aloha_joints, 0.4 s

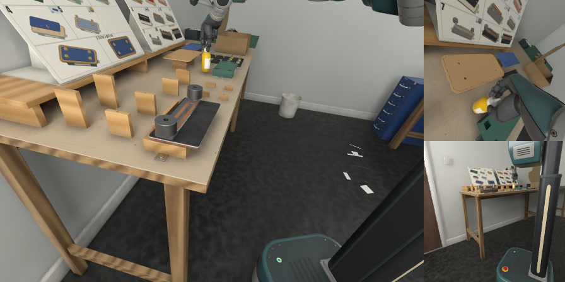R joints 47 98 -58 76 62 -65 70, 365 -738 911, -2 0 -100, 17 -99 0, 17, tips 15 31 124, 23 62 125, 6 63 125, -10 43 56, -22 42 51. Torso joints 631. Base. Camera 533 197 1075, -20 -80 -57, -98 19 8
[0.814, 1.705, -1.019, 1.327, 1.091, -1.127, 1.226, 0.18, 0.015, 0.031, 0.124, 0.023, 0.062, 0.125, 0.006, 0.063, 0.125, -0.010, 0.043, 0.056, -0.022, 0.042, 0.051, 0.631, 0.000, 0.000, 0.000]

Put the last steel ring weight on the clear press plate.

[0.839, 1.590, -0.935, 1.252, 0.961, -1.401, 1.465, 0.02, 0.015, 0.042, 0.121, 0.023, 0.057, 0.124, 0.006, 0.058, 0.123, -0.010, 0.043, 0.056, -0.021, 0.041, 0.051, 0.631, 0.000, 0.000, 0.000]
